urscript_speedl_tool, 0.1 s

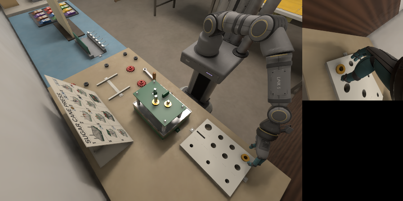R 434 638 134, -1 100 0, -35 0 -93, 59, tips 12 3 105, 18 75 106, 4 75 105. Base. Camera 718, 0 83 55, 100 1 0

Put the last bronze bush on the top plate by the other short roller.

speedl(in_tool([0.003, -0.002, 0.007, 0.00, 0.00, 0.00]), a=5)
rq_move(68)
set_thumb([0.000, 0.000, 0.000])
set_index([0.000, 0.000, 0.000])
set_middle([0.000, 0.000, 0.000])
set_base([0.000, 0.000, 0.00])
